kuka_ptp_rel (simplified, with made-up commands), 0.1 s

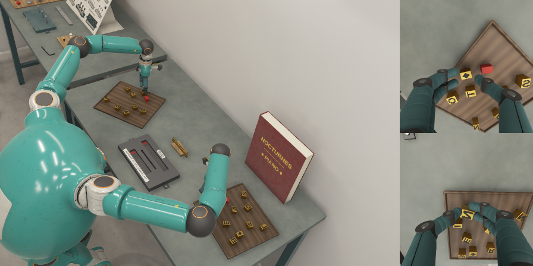R joints 103 86 -75 107 100 -86 48, 485 -314 73, 1 0 -100, 100 -6 1, 15, tips 0 -17 145, 12 12 144, -12 19 147. L joints 115 72 -98 69 -71 80 -97, 601 376 56, -1 0 -100, -43 -90 0, 29, tips 0 24 145, 12 -22 147, -12 -22 147. Torso joints 412. Base. Camera -229 -929 1336, 49 51 -71, 79 -59 12

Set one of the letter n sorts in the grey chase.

R: PTP_REL {A1 1.45, A2 -3.12, A3 0.07, A4 2.55, A5 -0.23, A6 -0.37, A7 2.98}
R: GRIP(0.5)
L: PTP_REL {A1 0.19, A2 0.10, A3 0.05, A4 0.08, A5 -0.03, A6 0.12, A7 0.04}
SET_torso({t1 -0.8})
